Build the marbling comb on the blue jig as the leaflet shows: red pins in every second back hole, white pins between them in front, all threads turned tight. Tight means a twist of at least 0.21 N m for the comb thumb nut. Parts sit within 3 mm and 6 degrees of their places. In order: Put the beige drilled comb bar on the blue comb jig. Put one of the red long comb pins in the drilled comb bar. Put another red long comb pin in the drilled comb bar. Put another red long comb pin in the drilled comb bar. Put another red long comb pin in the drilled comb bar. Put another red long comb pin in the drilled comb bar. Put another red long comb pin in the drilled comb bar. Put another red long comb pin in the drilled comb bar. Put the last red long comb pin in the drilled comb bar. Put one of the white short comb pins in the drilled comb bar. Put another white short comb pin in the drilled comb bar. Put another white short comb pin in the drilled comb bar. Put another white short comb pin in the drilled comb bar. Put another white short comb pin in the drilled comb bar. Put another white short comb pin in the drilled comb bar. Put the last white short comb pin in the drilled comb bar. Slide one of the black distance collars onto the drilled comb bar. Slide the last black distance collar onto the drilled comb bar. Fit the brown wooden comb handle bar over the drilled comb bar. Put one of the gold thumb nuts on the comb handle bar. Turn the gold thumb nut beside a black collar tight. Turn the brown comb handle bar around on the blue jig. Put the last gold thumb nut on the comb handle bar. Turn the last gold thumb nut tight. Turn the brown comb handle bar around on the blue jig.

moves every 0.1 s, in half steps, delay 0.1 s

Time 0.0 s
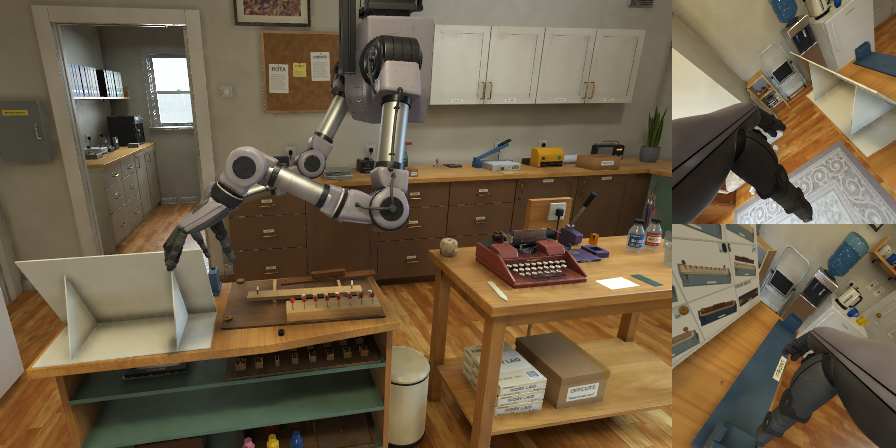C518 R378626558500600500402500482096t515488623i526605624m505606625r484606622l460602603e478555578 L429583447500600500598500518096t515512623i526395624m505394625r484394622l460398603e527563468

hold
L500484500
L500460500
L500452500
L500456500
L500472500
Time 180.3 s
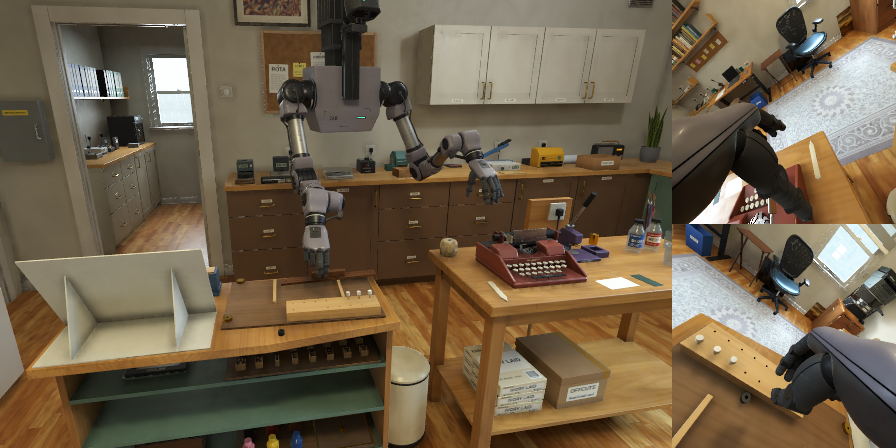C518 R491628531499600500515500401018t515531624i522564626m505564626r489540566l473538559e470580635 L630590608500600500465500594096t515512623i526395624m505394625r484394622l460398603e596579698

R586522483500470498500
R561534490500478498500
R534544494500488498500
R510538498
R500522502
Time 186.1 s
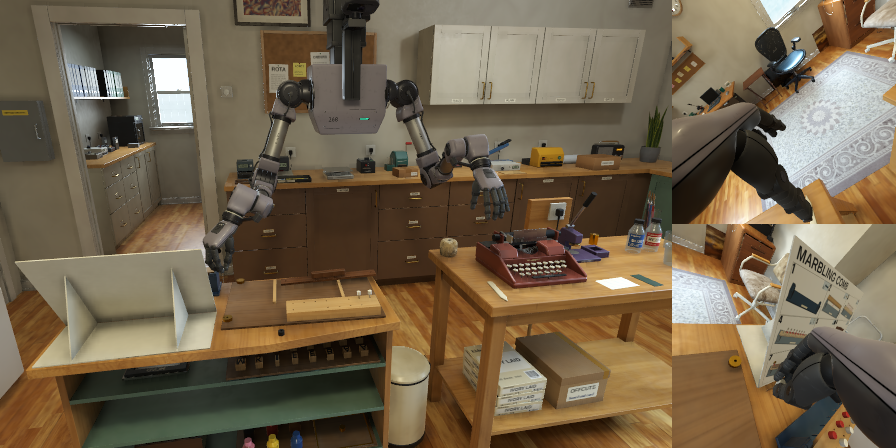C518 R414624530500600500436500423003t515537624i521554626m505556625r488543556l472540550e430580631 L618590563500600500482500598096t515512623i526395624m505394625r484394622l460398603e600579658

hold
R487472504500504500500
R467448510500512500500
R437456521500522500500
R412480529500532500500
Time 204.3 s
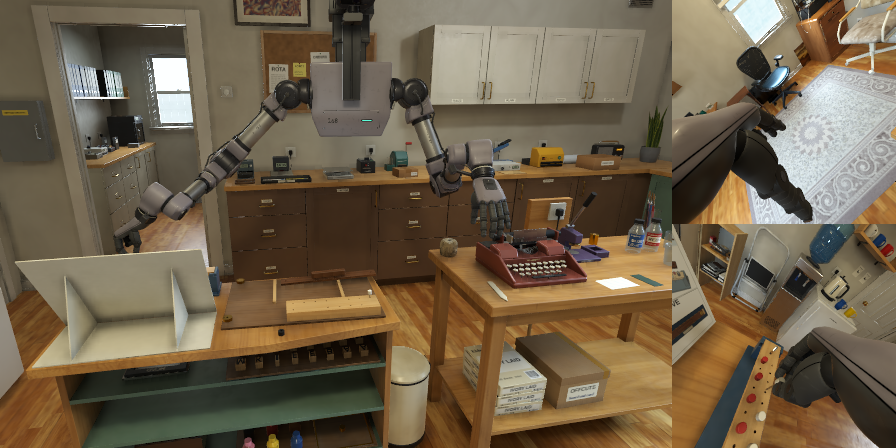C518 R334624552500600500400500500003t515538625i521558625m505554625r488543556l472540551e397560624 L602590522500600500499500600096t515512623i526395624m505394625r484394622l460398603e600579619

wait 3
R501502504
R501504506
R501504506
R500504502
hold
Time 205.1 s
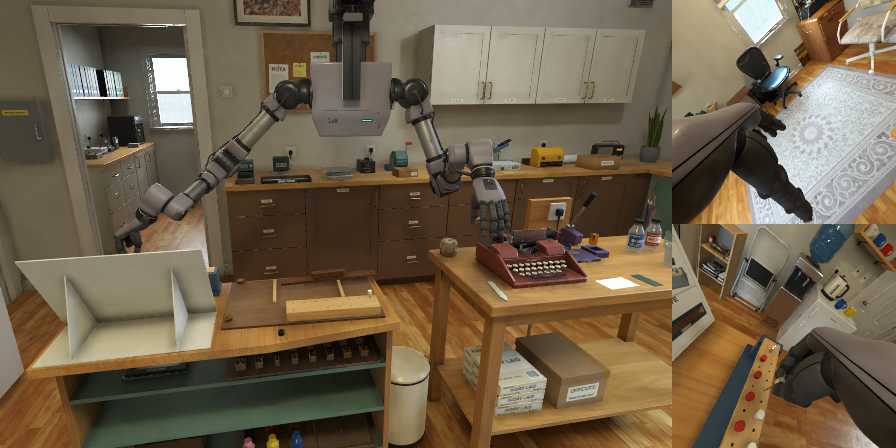C518 R334625553500600500400500500003t515538625i521558625m505554625r488543556l472540551e397560625 L602590522500600500499500600096t515512623i526395624m505394625r484394622l460398603e600579619

R500504498
R500506498
R502506500
R500504502
hold
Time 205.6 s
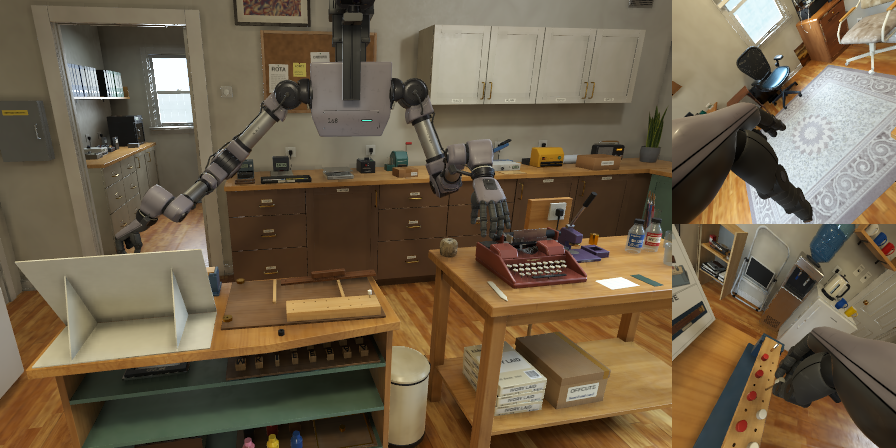C518 R334626552500600500400500500003t515538625i521558625m505554625r488543556l472540551e397561624 L602590522500600500499500600096t515512623i526395624m505394625r484394622l460398603e600579619

hold
R500500500
R500504500
R500520498502500500500
R499538496504500501500
R503542495504500501500
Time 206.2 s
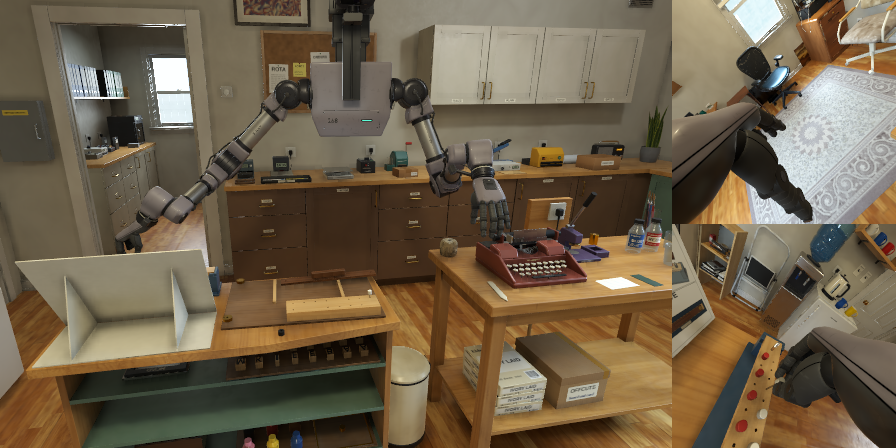C518 R334628552500600501400500500003t515538625i521558625m505554625r488543556l472540551e398562623 L602590522500600500499500600096t515512623i526395624m505394625r484394622l460398603e600579619

R504536497504500501500t501507498i500495499m500499500
R500520498t500502500i500498500
R498508500t500499500i500500499m500501500
R500502500i500500499
Rt500499500i500501500
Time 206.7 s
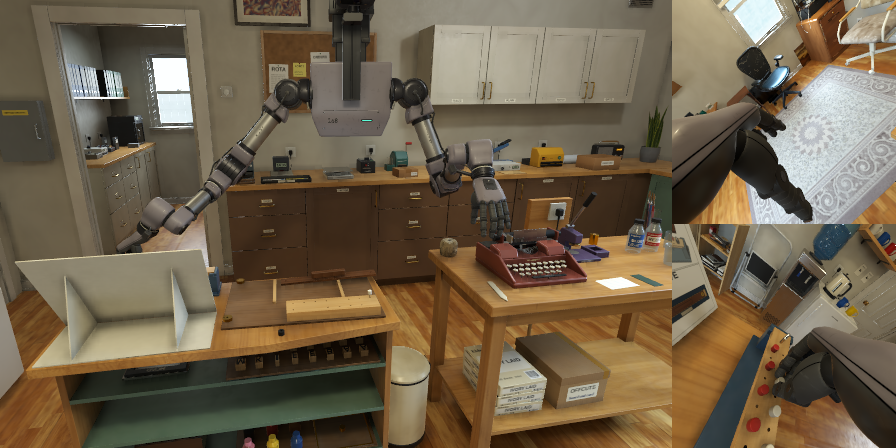C518 R334635552500600503400500500004t515537625i521559625m505554626r488543556l472540551e403565617 L602590522500600500499500600096t515512623i526395624m505394625r484394622l460398603e600579619

Rt500499500i500501500m500502500
Rt500496500i500503500m500504500
Rt500493500i500505500m500508500r500499503l500499502
Rt500493500r500499505l500498505
Rt500494500i500502500m500503500r500499505l501498506
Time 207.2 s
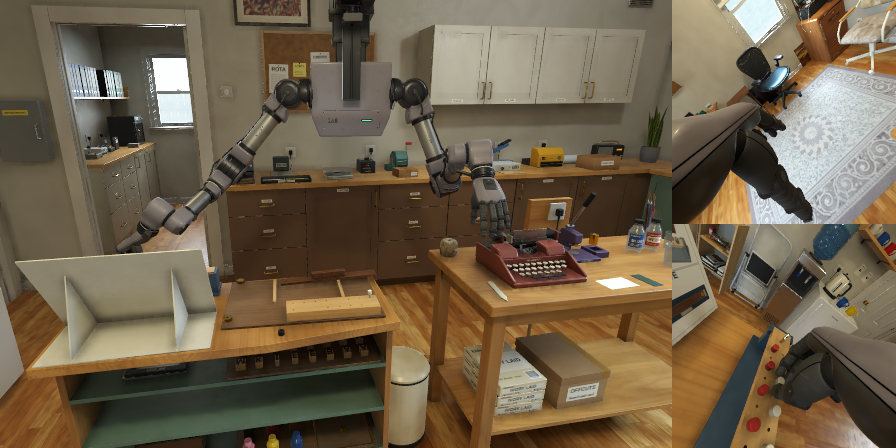C518 R334635552500600503400500500011t515535624i522563625m505559626r488543556l472540551e403565617 L602590522500600500499500600096t515512623i526395624m505394625r484394622l460398603e600579619

R500498500t499494500m500501500r500499506l500499505
R500480502m500501500r500499505l500500503
R505456503t500498500r500499504l500500502
R520442513t500502500i500499500
R540436522
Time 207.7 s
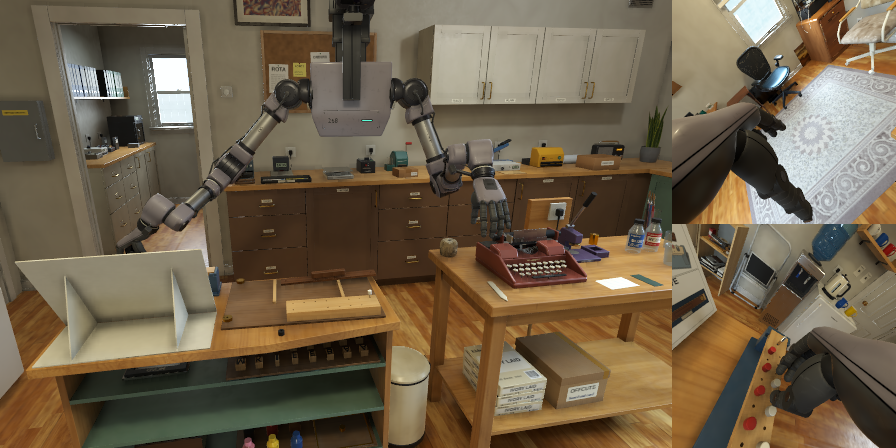C518 R335631552499600503400499500022t515527624i522565625m505563626r489541565l473538558e401564620 L602590522500600500499500600096t515512623i526395624m505394625r484394622l460398603e601579619

R556438529
R560444530t500501500r500500501
R551472526
R536498518
R520506509
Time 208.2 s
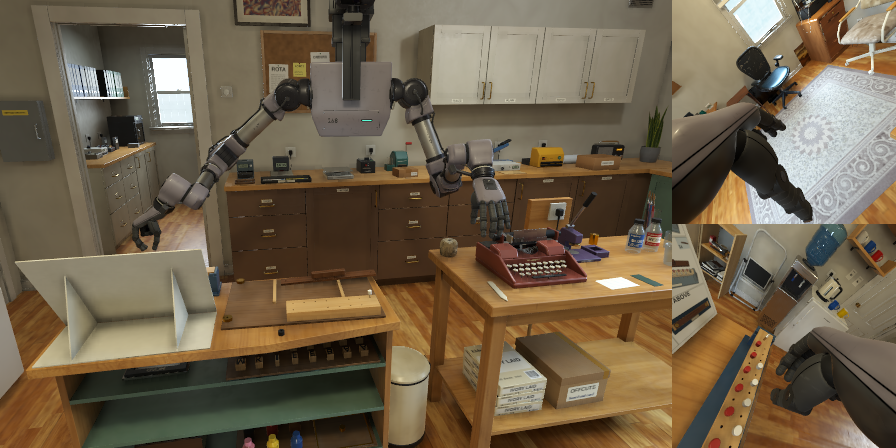C518 R347617559499600503400499500019t515530624i522564625m505564626r489540566l473538559e392555637 L602590522500600500499500600096t515512623i526395624m505394625r484394622l460398603e601578619

hold
hold
hold
hold
B498502505
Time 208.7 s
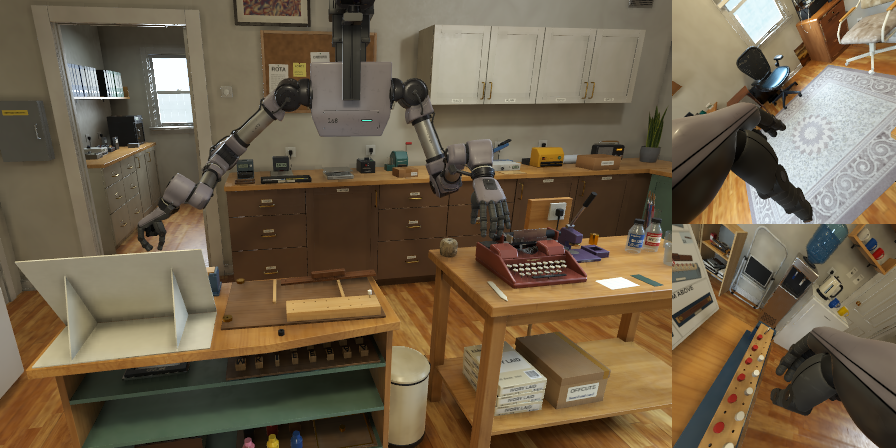C518 R350618560500600503400500500019t515530624i522564625m505564626r489540566l473538559e392556639 L602590522500600500499500600096t515512623i526395624m505394625r484394622l460398603e600579619

B495506513
B490510523
B486514533
B482518542
B479521549
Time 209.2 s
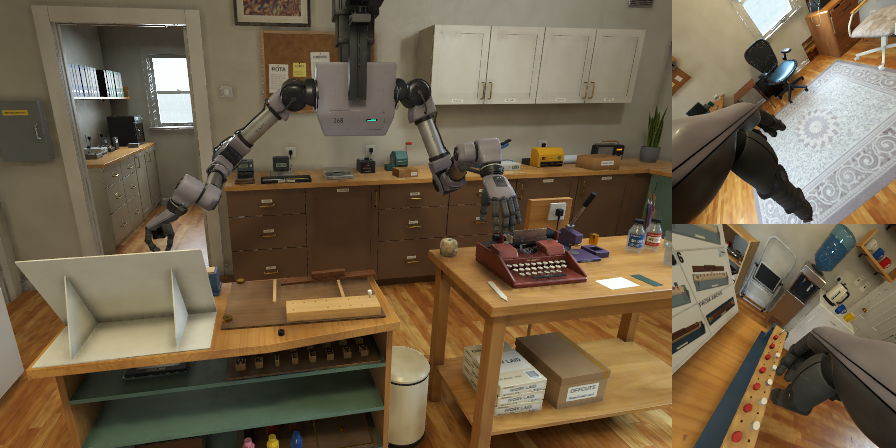C518 R361618552499600503400500492019t515530624i522564625m505564626r489540566l473538559e396556635 L616590534500600500491500600096t515512623i526395624m505394625r484394622l460398603e606579628

B476524557
B474526562
B470529569
R500502502 B468531574
B466532578
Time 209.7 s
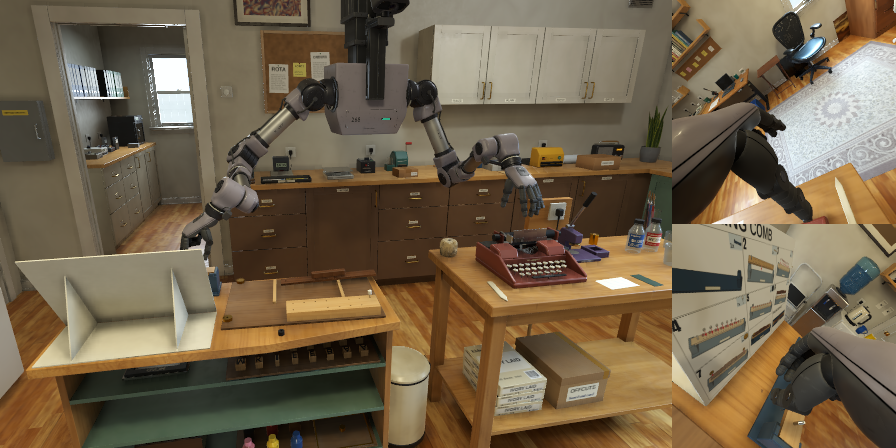C518 R399618535498600503405499469019t515530624i522564625m505564626r489540566l473538559e413556624 L651590575500600500469500595096t515512623i526395624m505394625r484394622l460398603e619578662

B465533580
B464534583
B464533582
B465533581
B465533580
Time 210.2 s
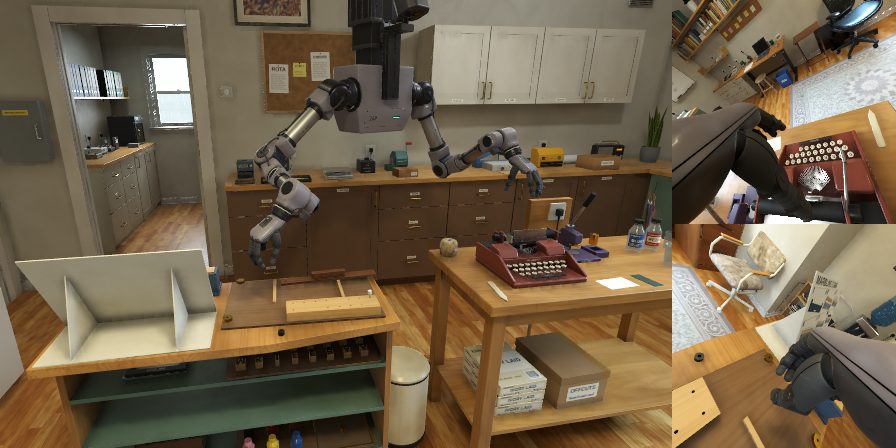C518 R453618526497600503418499442019t515530624i522564625m505564626r489540566l473538559e440556615 L681590640500600500442500581096t515512623i526395624m505394625r484394622l460398603e625578713

B467532577
B469530572
B471527567
B474525561
B477523554
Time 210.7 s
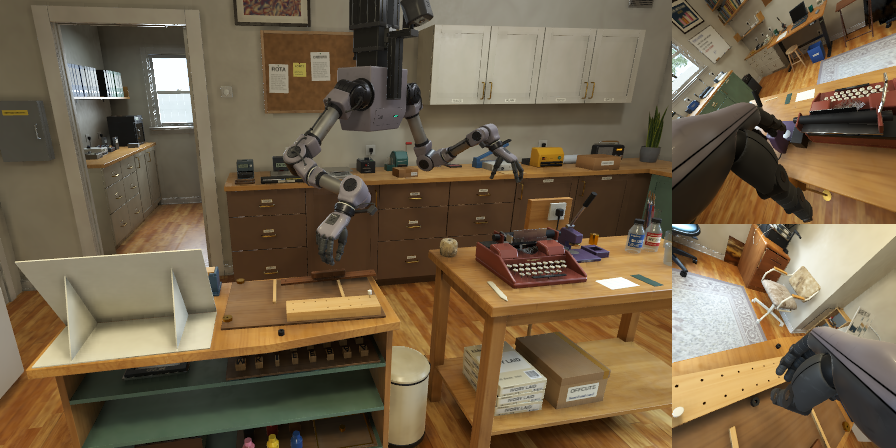C518 R502618533497600502437499422019t515530624i522564625m505564626r489540566l473538559e465556615 L690590704500600500422500562096t515512623i526395624m505394625r484394622l460398603e616578761

B480520547
B484517539
B488513530
B491509521
B495505511
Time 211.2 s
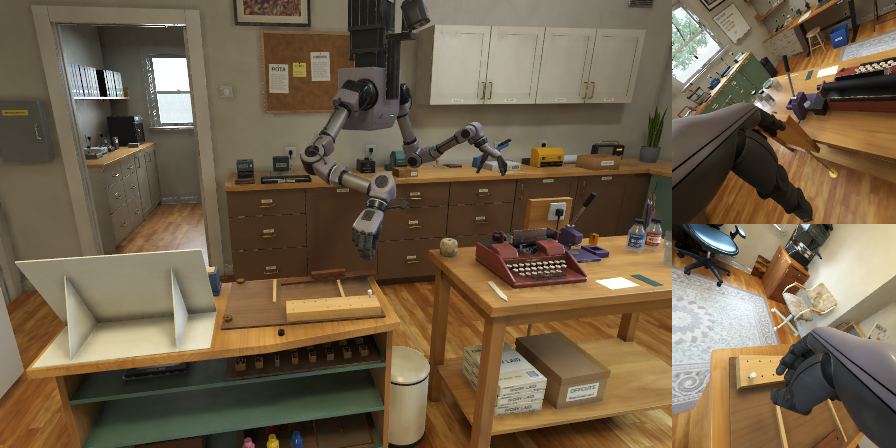C518 R527618541497600501449499414019t515530624i522564625m505564626r489540566l473538559e480556618 L688590739500600500413500550096t515512623i526395624m505394625r484394622l460398603e605578786

hold
hold
hold
hold
hold
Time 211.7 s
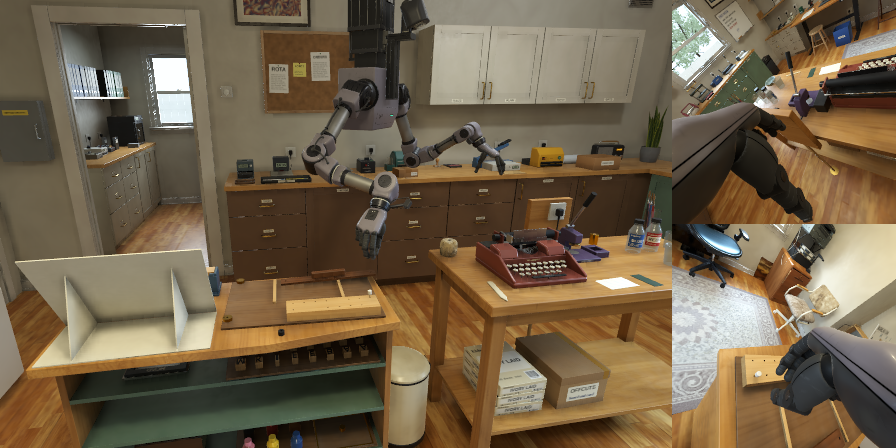C518 R529618542497600501450500413019t515530624i522564625m505564626r489540566l473538559e482556618 L688590742500600500413500549096t515512623i526395624m505394625r484394622l460398603e603579789

hold
R495512483500500498500
R490530463
R485556450497500496500
R485576448
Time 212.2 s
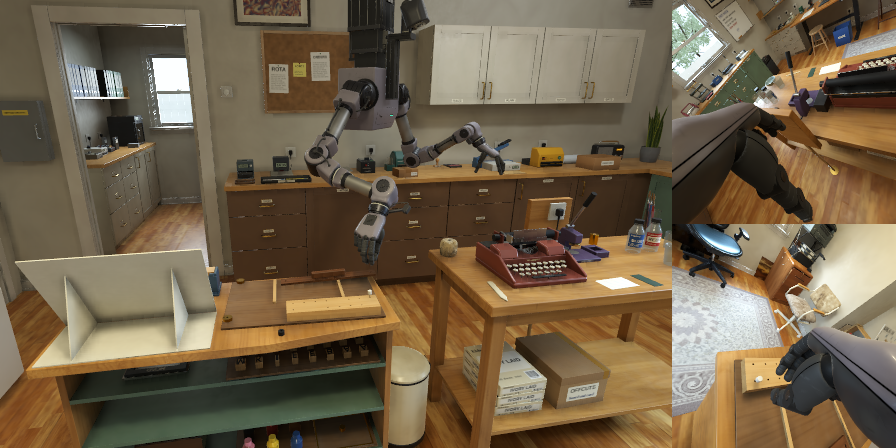C518 R527622537498600501450500413019t515530624i522564625m505564626r489540566l473538559e484557618 L687590742500600500413500549096t515512623i526395624m505394625r484394622l460398603e603579789

R488574466498500498500
R495558483498500498500
R499534494
hold
R500504500
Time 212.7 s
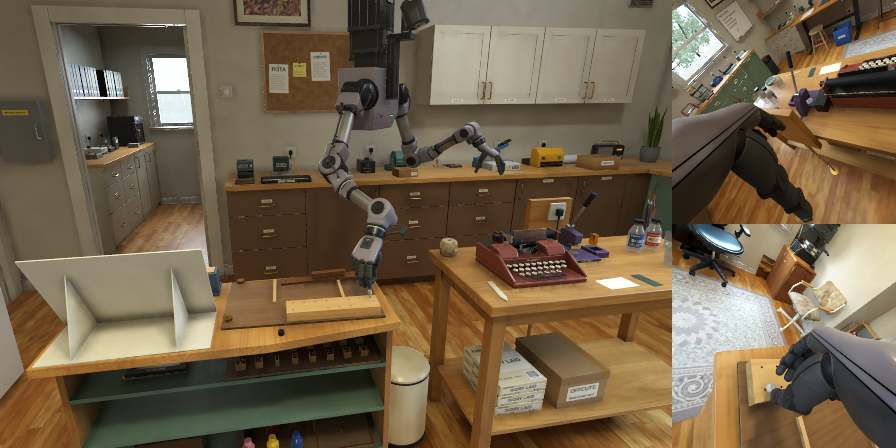C518 R525637530500600500450500413019t515530624i522564625m505564626r489540566l473538559e497565620 L688590742500600500413500549096t515512623i526395624m505394625r484394622l460398603e603579789

hold
hold
hold
R500514500
R500526500t500501500i500499500m500498500
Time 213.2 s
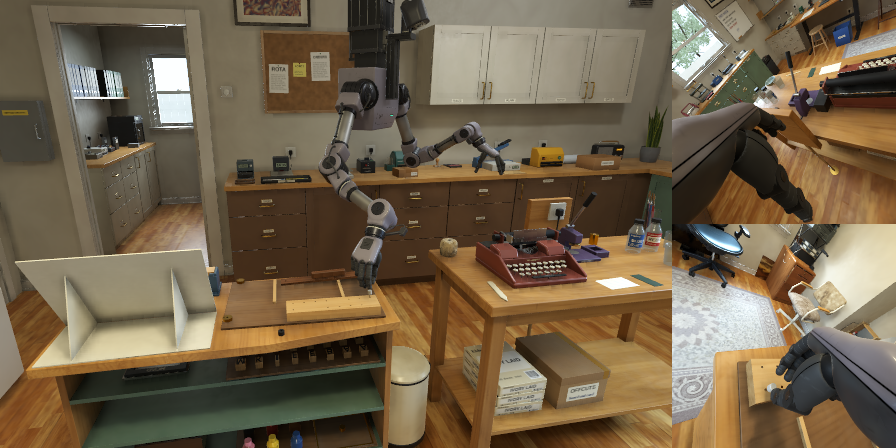C518 R525638530500600500450500413019t515530624i522564625m505564626r489540566l473538559e497565621 L688590742500600500413500549096t515512623i526395624m505394625r484394622l460398603e603579789

R502528500t500505500i500496500m500494500
R502522500
R500514500t500505500i500496500m500494499
Rt500504500i500496500m500494499
Rt500504500i500496500m500495500
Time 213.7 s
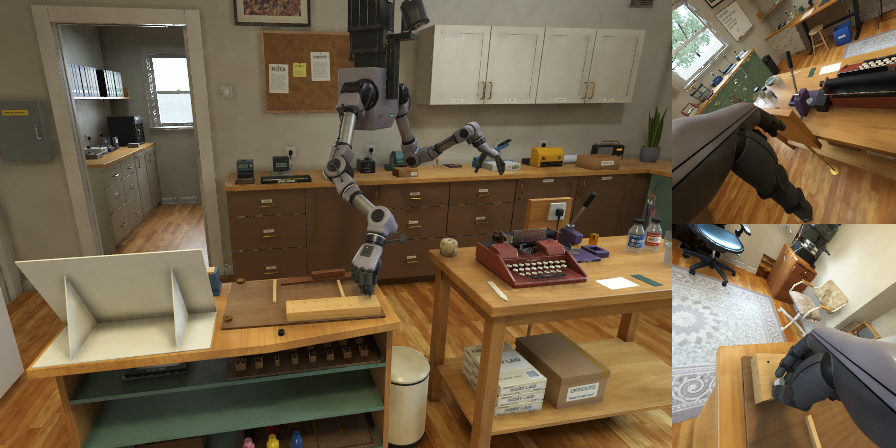C518 R525643530500600500450500413008t515535624i522560625m505557625r489540566l473538559e502567621 L688590742500600500413500549096t515512623i526395624m505394625r484394622l460398603e603579789

R500500500t500499500i500495500m500498500
Rt500505498i500499499m500499499r500500499
Rt501510497i500497499m500498498r500500497l500500498
R500496500t501513496i500497498m500497498
R500474500t501509497r500500497l500500497
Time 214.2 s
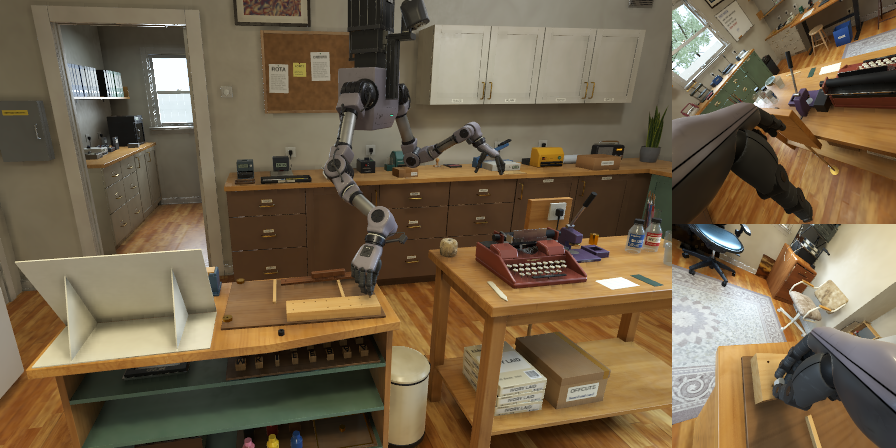C518 R525643530500600500450500413004t515537624i521558626m505554625r489541564l473538558e502568621 L688590742500600500413500549096t515512623i526395624m505394625r484394622l460398603e603579789

R500450500i500494498r500500497
R500424498m500496498l500500498
R500406498t501509497i499493498r500500497l500500498
R500396498t501511497i499493498m500495498l500500498
R500398500i499492497r500501497l500501498
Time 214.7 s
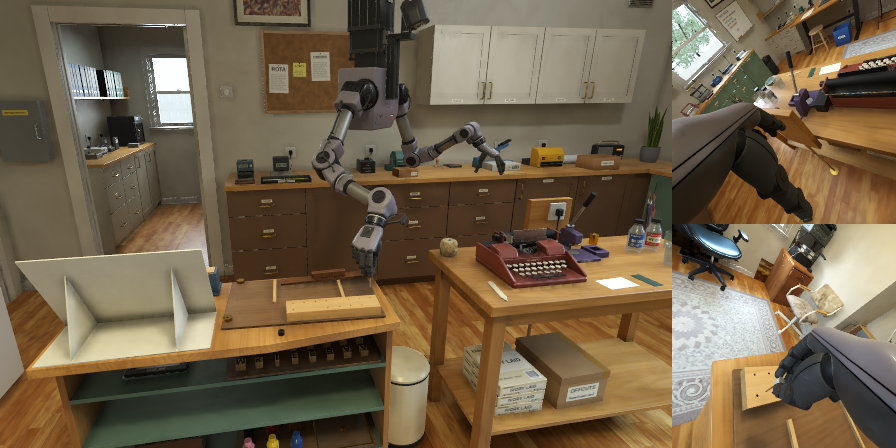C518 R525625530500600499450499413003t515538624i521558625m505554624r489541560l473538555e491561618 L688590742500600500413500549096t515512623i526395624m505394625r484394622l460398603e603578789

R500416500r500501497l500501498
R500436500l500501498
R500468500t502512496r500501498l500501498
hold
hold
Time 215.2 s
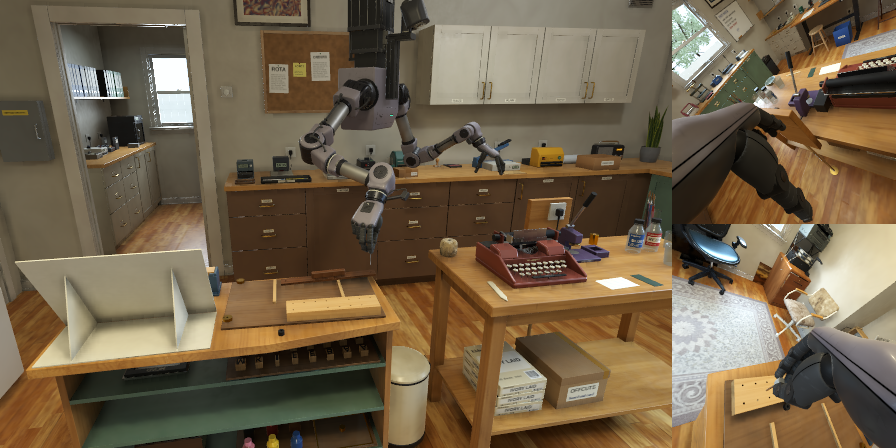C518 R525609530500600500450499413003t515538624i521558625m505553625r488542556l472539551e480545610 L687590742500600500413500549096t515512623i526395624m505394625r484394622l460398603e603578789

R502498500t501510497i500494498m500497499r500501499l500501499
Rt501508497i500495498m500498499
B502498495
B506494487
B511489477
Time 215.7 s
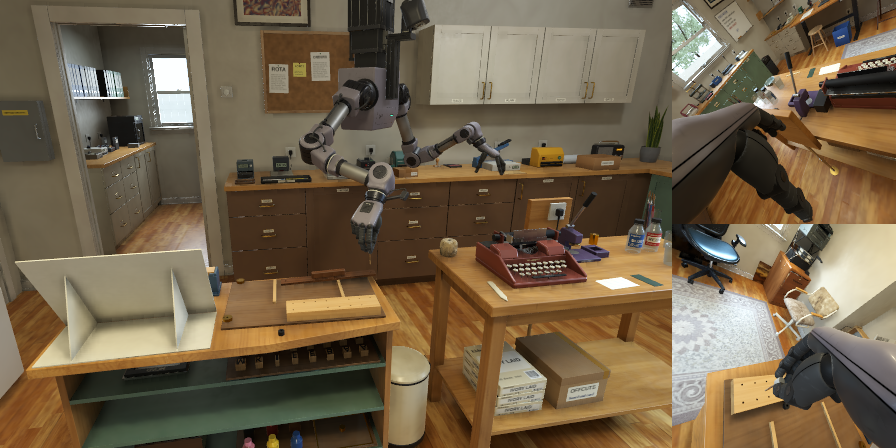C518 R524609530500600500449500414003t515538624i521558625m505554625r488543555l472540550e480545610 L688590740500600500413500550096t515512623i526395624m505394625r484394622l460398603e603579788

R499498496 B515485468
B519481459
B522478452
B526474445
B529470437
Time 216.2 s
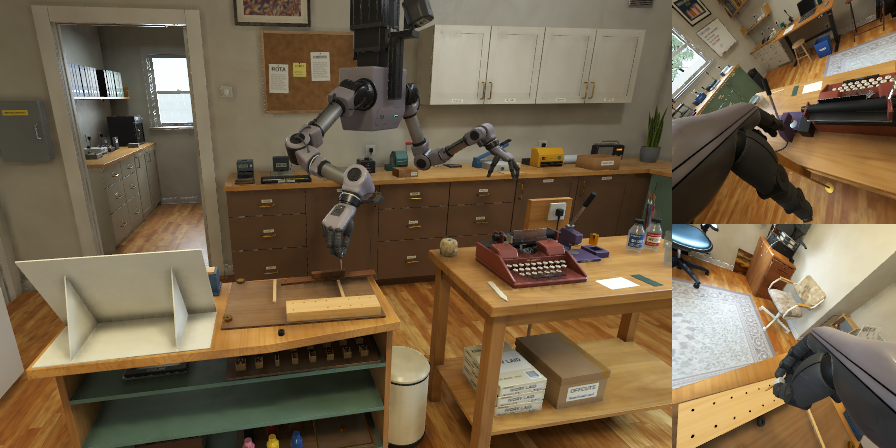C518 R499609521500600500438500422003t515538624i521558625m505554625r488543555l472540550e468545607 L692590705500600500421500562096t515512623i526395624m505394625r484394622l460398603e614579768

B530467432
B533464426
B534462423
B535462421
B536461419
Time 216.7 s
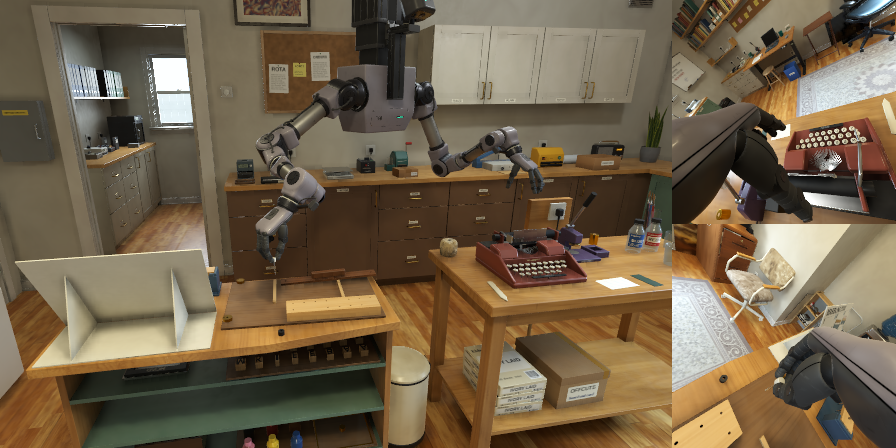C518 R451609513500600500419500441003t515538624i521558625m505554625r488543555l472540550e444545604 L685590640500600500440500580096t515512623i526395624m505394625r484394622l460398603e626579722

B537459416
B536460418
B536461418
B536462420
Ri499493498m500497498 B534464425
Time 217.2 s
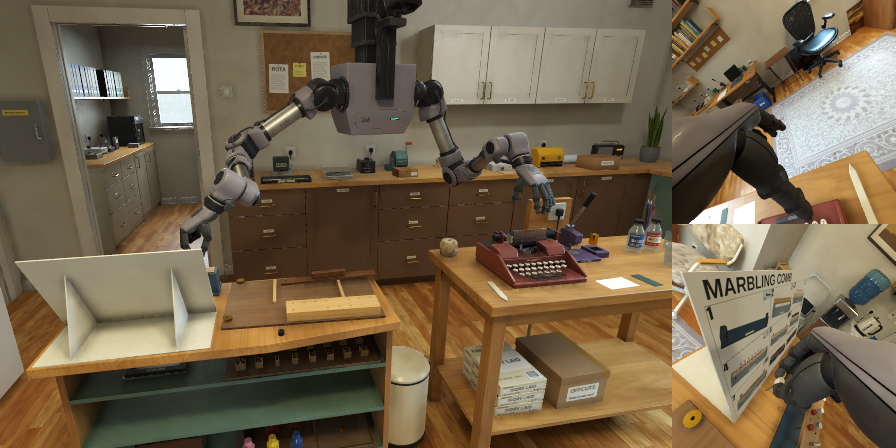C518 R395609521500600500405500468003t515538624i521558625m505554625r488543555l472540550e416545610 L657590571500600500468500595096t515512623i526395624m505394625r484394622l460398603e626579668

Rt501509497m500496498 B532465428
B528469436
Rm500497499 B526472442
B523476448
B520480457
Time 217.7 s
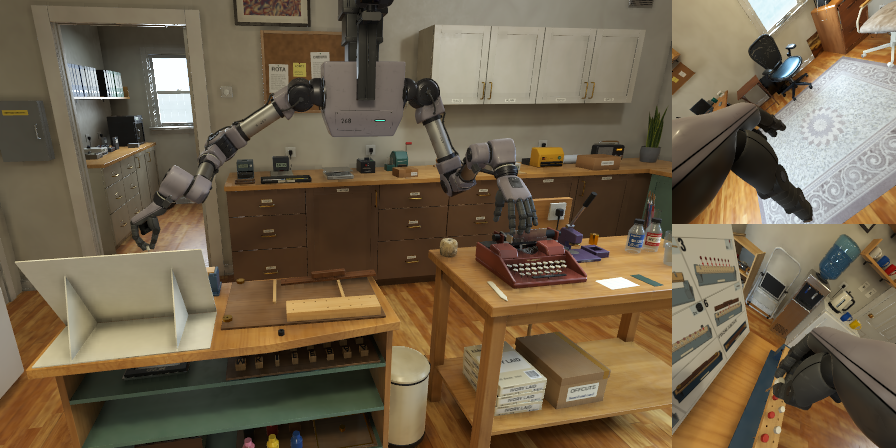C518 R353609539500600500400500492003t515538624i521558625m505554625r488543555l472540550e395545621 L619590524500600500492500600096t515512623i526395624m505394625r484394622l460398603e612579623

B517484464
Rt501507498i500494498 B512488474
B508492483
B504497492
Rm500498499
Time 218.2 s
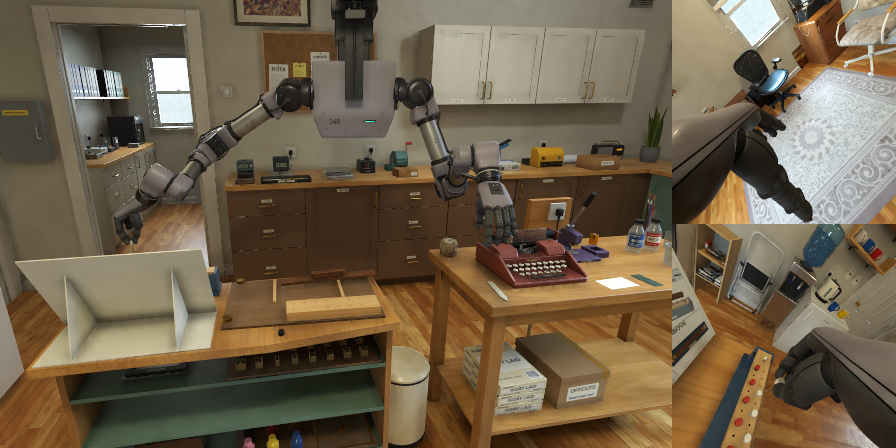C518 R337609551500600500400500503003t515537624i521558625m505553625r488543555l472540550e386545628 L600590507500600500502500600096t515512623i526395624m505394625r484394622l460398603e602579604

hold
hold
hold
hold
hold
R475502498500508500500
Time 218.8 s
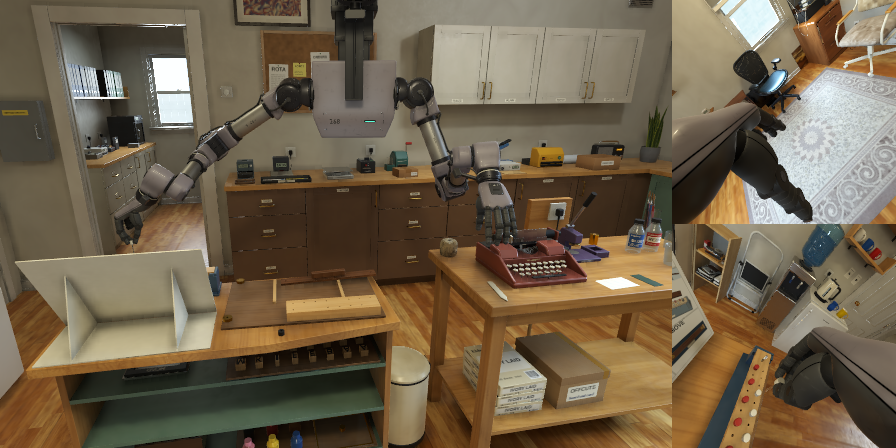C518 R337609551500600500400500503004t515537624i521558625m505554625r488543555l472540550e386545628 L601590507500600500502500600096t515512623i526395624m505394625r484394622l460398603e602579604

R451508498500516500500
R442530496500518500500
R451554498500516502500t501509498i499493498m500497499
R471562499500510502500t502510497
R488554500500506502500t502512496i499492497m500496498
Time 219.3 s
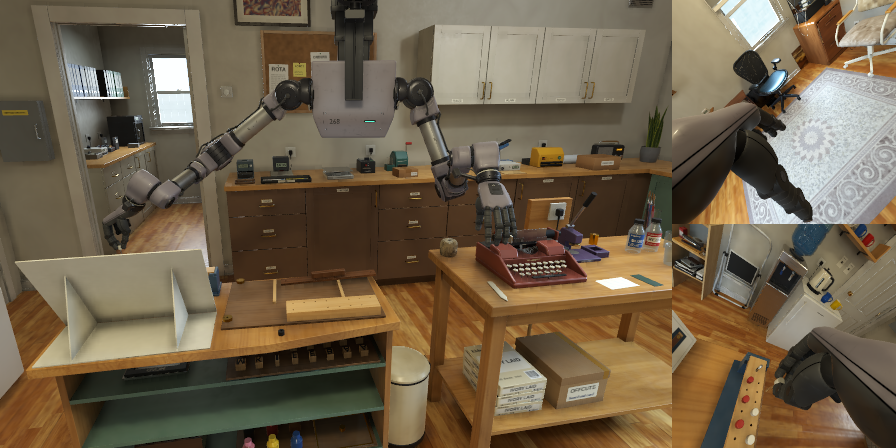C518 R327615550500600500401500515004t515537624i521558625m505554625r488543555l472540550e392553618 L600590507500600500502500600096t515512623i526395624m505394625r484394622l460398603e602579604

R498534500
R500520500i499491497m500495498
R500512500t501510497i499492497m500496498
R500506500t501508498i499493498m500497499
R500504500
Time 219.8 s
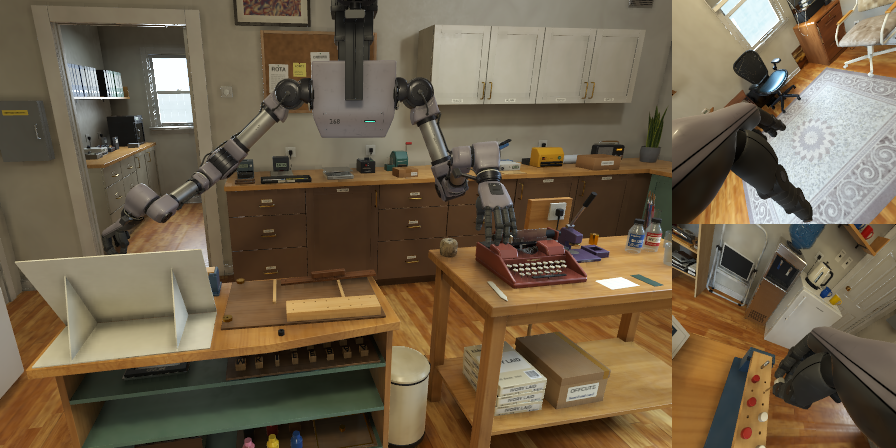C518 R325623550500600500402499517003t515538624i521558625m505553625r488543555l472540550e397559612 L601590507500600500502500600096t515512623i526395624m505394625r484394622l460398603e602579604

Rm500498499
R500502500
hold
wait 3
R500502502
R500504502
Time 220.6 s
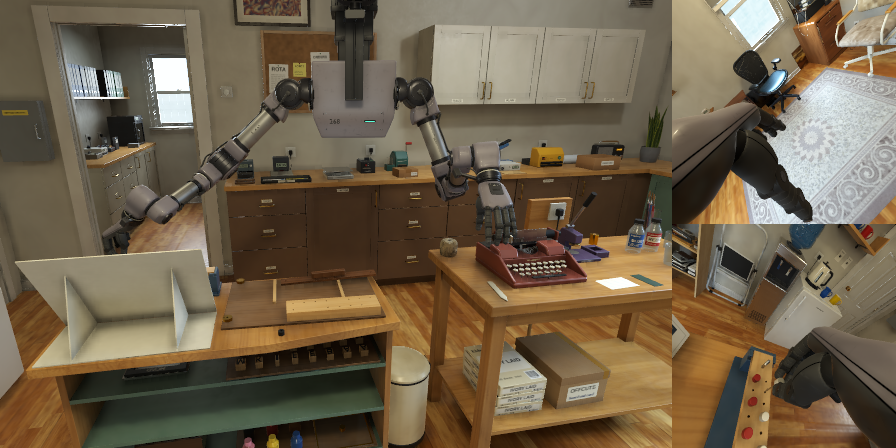C518 R325624550499600500402499517003t515537625i521558626m505553625r488543555l472540550e398559611 L601590507500600500502500600096t515512623i526395624m505394625r484394622l460398603e602579604

R500504502
hold
R500502500
R500504500
R500506500
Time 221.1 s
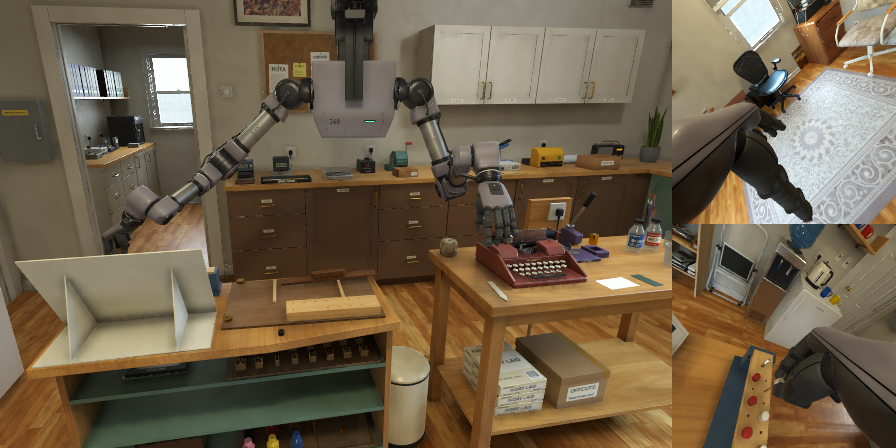C518 R325625550499600500402499517003t515537625i521558626m505553625r488543555l472540550e398559611 L601590507500600500502500600096t515512623i526395624m505394625r484394622l460398603e602579604

R500508500
hold
hold
hold
R500520502
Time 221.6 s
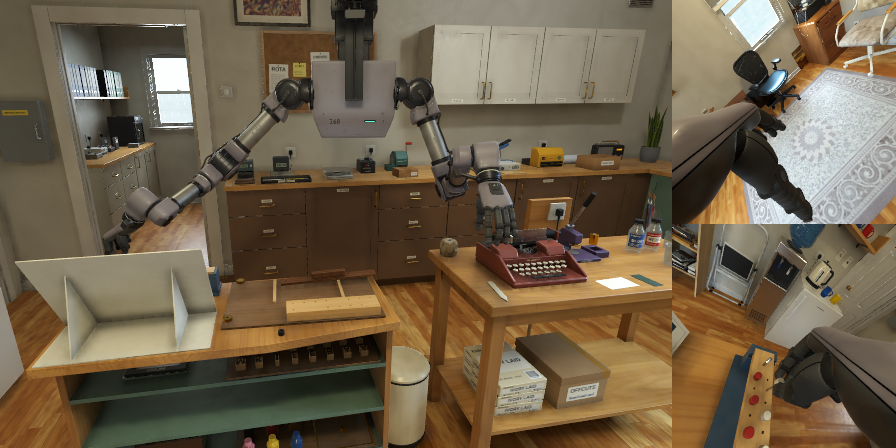C518 R325626550499600500402499517003t515537625i521558626m505553625r488543555l472540550e399560611 L601590507500600500502500600096t515512623i526395624m505394625r484394622l460398603e602579604

R500540502498500498500
R502544502
R500532500t501508498i500494498
R500520500t500503499i500498499m500499499
R500510500t500499500i500501500m500501500
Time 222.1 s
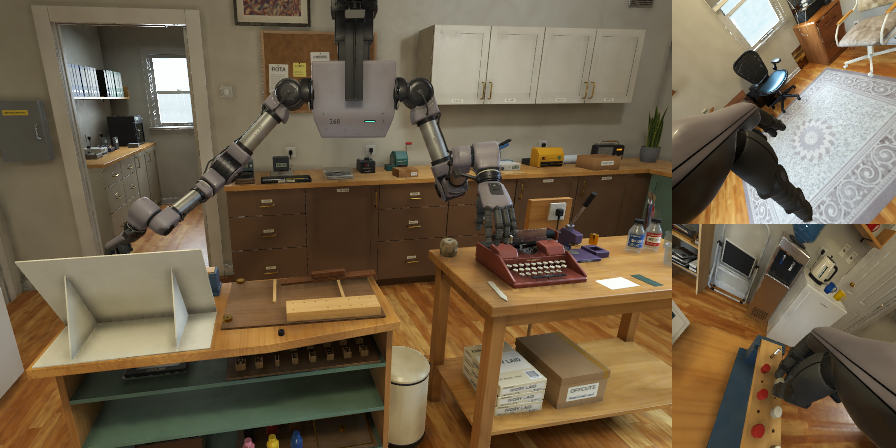C518 R325635551500600499402500517003t515537625i521558626m505553625r488543555l472540550e402562606 L601590507500600500502500600096t515512623i526395624m505394625r484394622l460398603e602579604

hold
Rt500499500i500501500m500501500
Rt500499500i500501500m500502500
Rt500497500i500503500m500504500
Rt500494500i500505500m500508500r500499503l500499503
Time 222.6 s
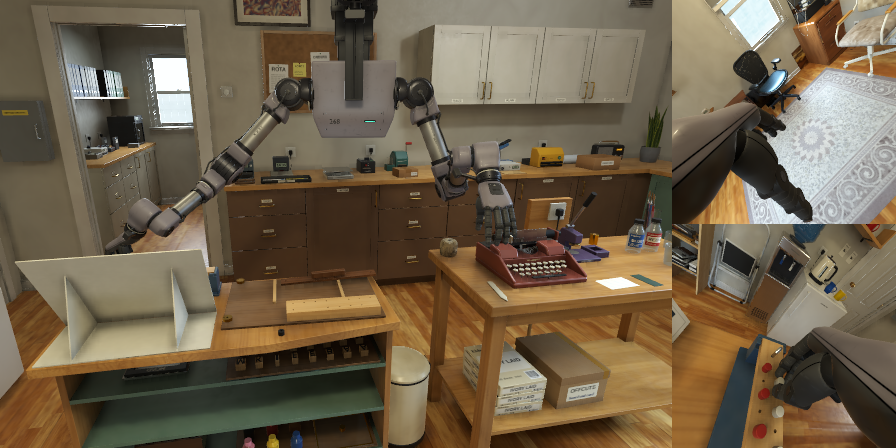C518 R325635551500600499402500517007t515536625i522560626m505555625r488543555l472540550e403562605 L600590507500600500502500600096t515512623i526395624m505394625r484394622l460398603e602579604

Rt500494500i500504500r500497506l501498505
Rt500497500i500500499m500502501r500497507l501497506
R500482500t500495500i500502500m500502501r500499506l500499505
R502454500498498500500t500492499i500505500m500505500r500500504l500500504
R512430498498494502500t500494500m500506500r500500503
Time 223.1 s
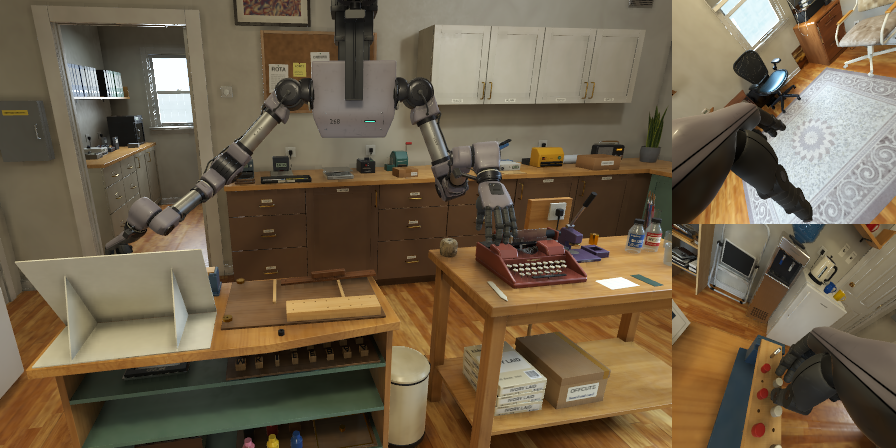C518 R325633550500600499402500517019t515529624i522564625m505562626r489540563l473538557e402562606 L601590507500600500502500600096t515512623i526395624m505394625r484394622l460398603e602579604

R530422495500488500500t500498500i500503500
R557434488502478498500m500502500
R579458485502468498500r500500501
R593478484500464498500
R597492484500462498500
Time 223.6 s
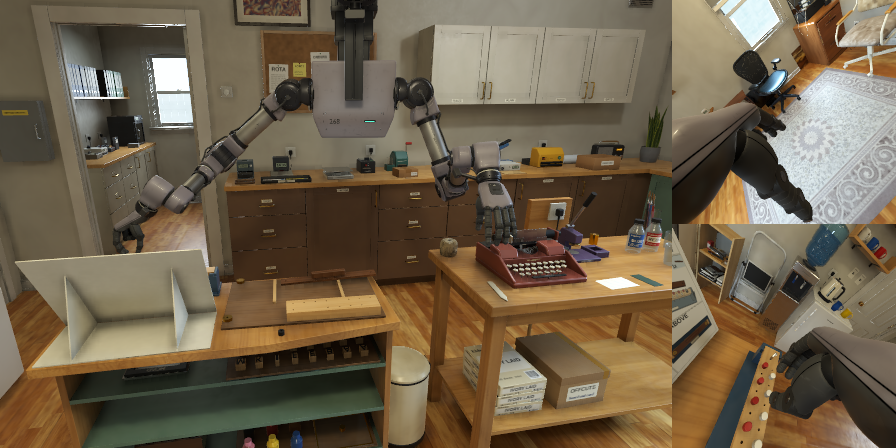C518 R339617548499600499400499498028t515525624i522568625m505568625r489540566l473538559e393555624 L601590507500600500502500600096t515512623i526395624m505394625r484394622l460398603e602578604

R598496481500462498500
R600498481500462498500
R596498482500462498500
R596498482500462498500
R596498482500462498500
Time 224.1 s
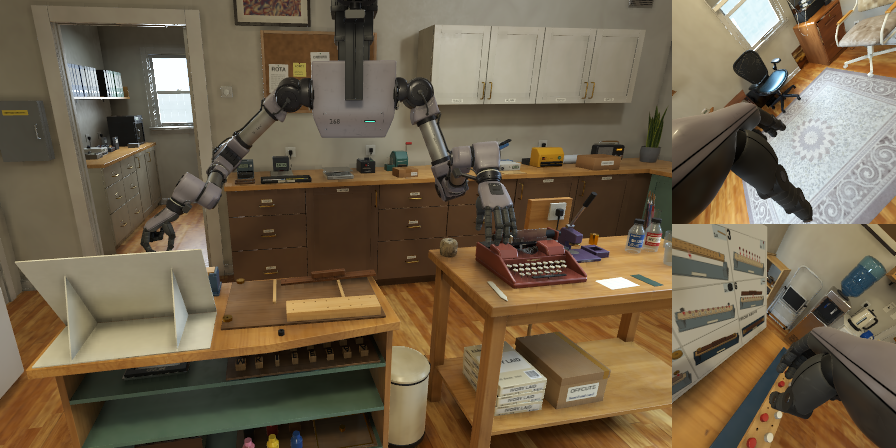C518 R364616544500600499406499465028t515526624i522568625m505568625r489540566l473538559e396556634 L601590507500600500502500600096t515512623i526395624m505394625r484394622l460398603e602579604

R596500480500462498500
R591502476500462500500
R591502472500462500500
R588504471500462498500
R586504469500462498500
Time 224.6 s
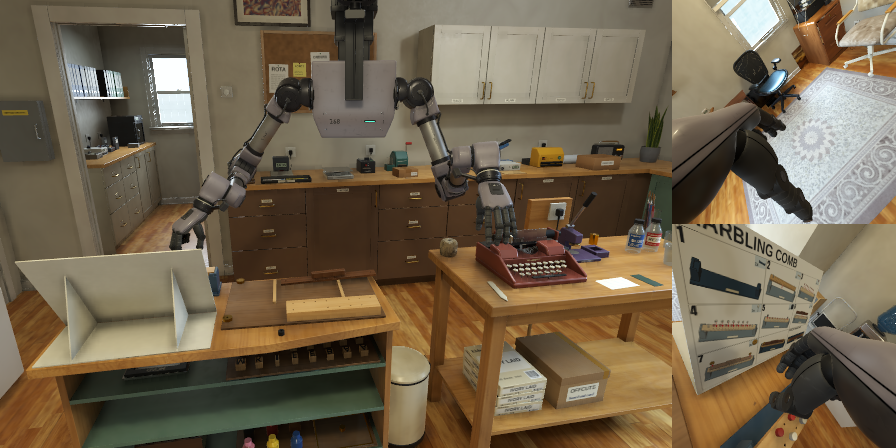C518 R389616537500600499424499435028t515526624i522568625m505568625r489540566l473538559e409568637 L601590507500600500502500600096t515512623i526395624m505394625r484394622l460398603e602579604

R585506465500462500500
R581508464500464500500
R583508462500462500500
R580508460500464498500
R578510456500464498500
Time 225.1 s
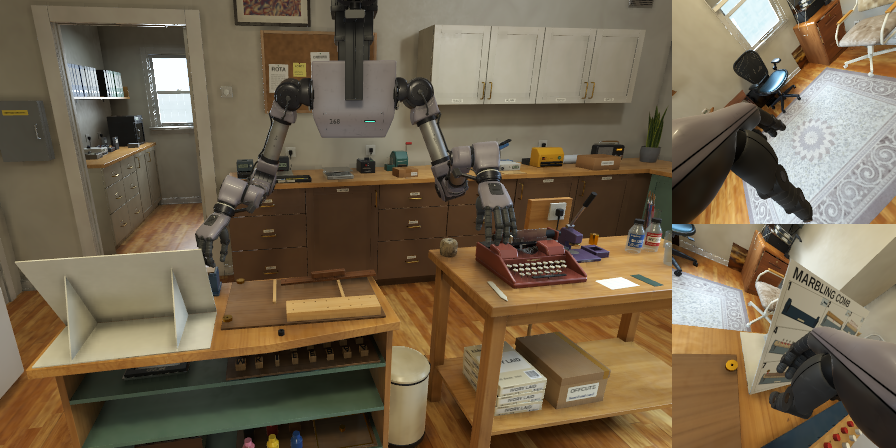C518 R412618528500600500452500412028t515526624i522568625m505568625r489540566l473538559e429580631 L601590507500600500502500600096t515512623i526395624m505394625r484394622l460398603e602579604

R575512455500462500500
R577512452500462500500
R575514451500462500500
R573514449500462500500
R571514449500464500500
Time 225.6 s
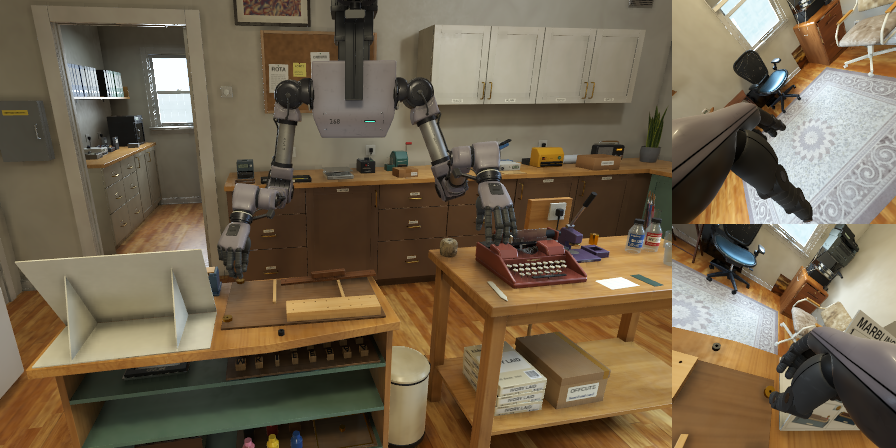C518 R433621515500600500485500401028t515526624i522568625m505568625r489540566l473538559e447585619 L601590507500600500502500600096t515512623i526395624m505394625r484394622l460398603e602579604

R573516449500464498500
R574518449500462498500
R571524449500464500500
R567536452500466500500
R556548462500472500500
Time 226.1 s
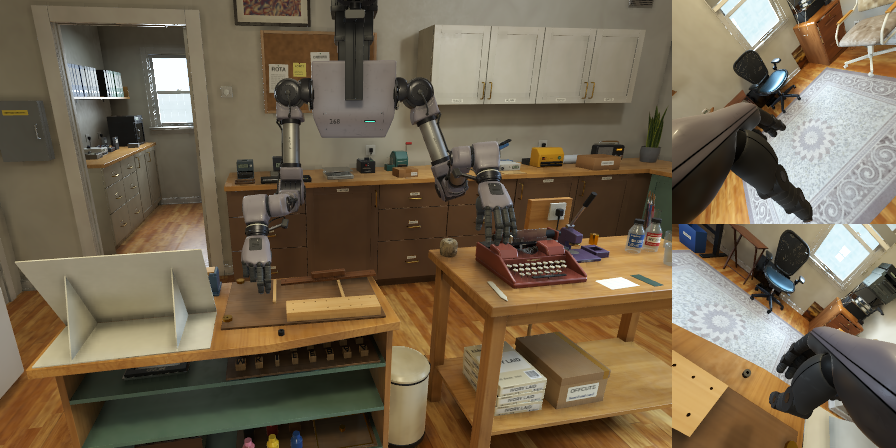C518 R452627501500600500519500402028t515526624i522568625m505568625r489540566l473538559e460584605 L601590507500600500502500600096t515512623i526395624m505394625r484394622l460398603e602579604

R542556471498478498500
R529562481498486498500
R516562487500492500500
R509556492500494500500
R504550497
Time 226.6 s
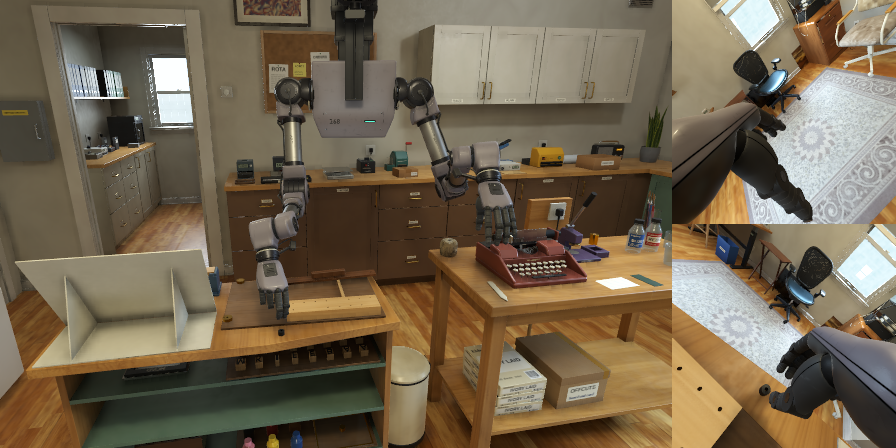C518 R461642495500600501534500406028t515526624i522568625m505568625r489540566l473538559e464581595 L601590507500600500502500600096t515512623i526395624m505394625r484394622l460398603e602579604

R500538500
R500518500
R500506500
hold
hold
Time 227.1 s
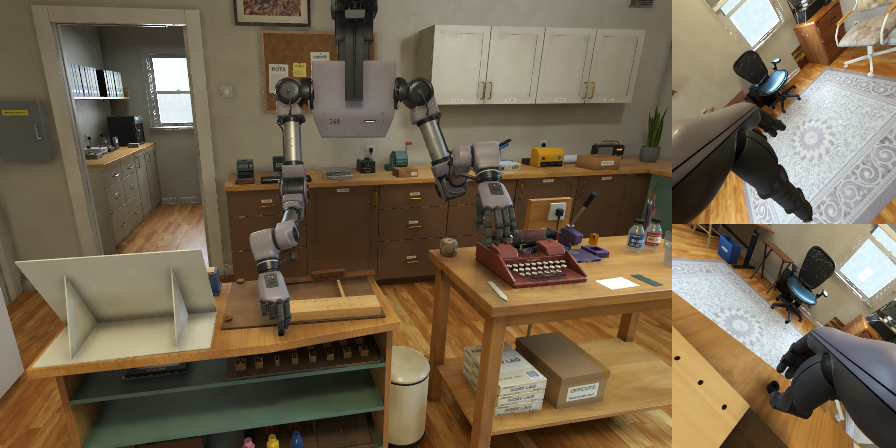C518 R461649495500600500535500406028t515526624i522568625m505568625r489540566l473538559e464581593 L601590507500600500502500600096t515512623i526395624m505394625r484394622l460398603e602579604

hold
R500502500
R500514500
R500526500t500501500i500498500m500498500
R500530500t500505500i500495500m500495500
R500526500m500495500
